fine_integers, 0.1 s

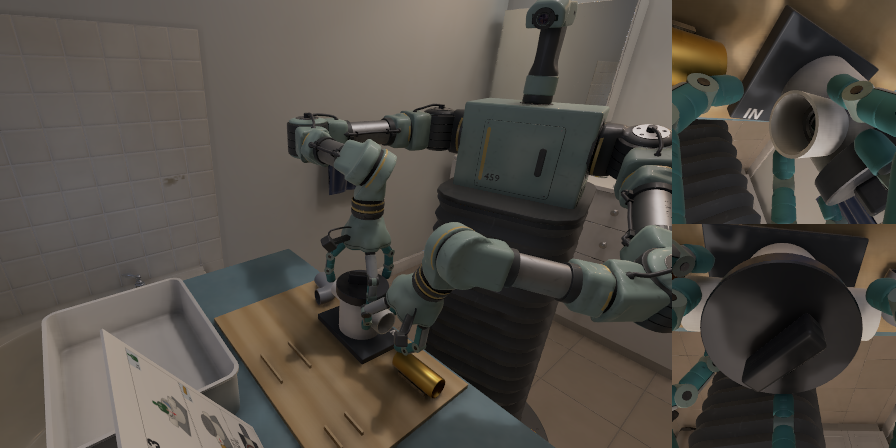R 478 -152 129, 0 0 -100, -68 -73 0, 116, tips 0 -66 146, 57 33 147, -57 33 147. L 504 -74 81, -13 -49 -86, 73 -64 25, 65, tips 0 41 147, 34 -20 146, -36 -21 146. Base. Camera 1000 179 525, -73 -56 -40, -62 78 3
47817,-15185,12865,29240,-11462,-29,11616,0,-6640,14636,5715,3321,14672,-5710,3256,14651,50408,-7376,8072,24813,10411,-4428,6522,0,4057,14650,3429,-1984,14637,-3592,-2105,14649,0,0,0

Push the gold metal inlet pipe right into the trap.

47873,-15186,13525,29239,-11458,-27,11636,0,-6649,14636,5705,3301,14673,-5783,3244,14636,50403,-7304,8130,24813,10410,-4427,6577,0,4038,14648,3570,-2057,14645,-3616,-2107,14654,1,7,2
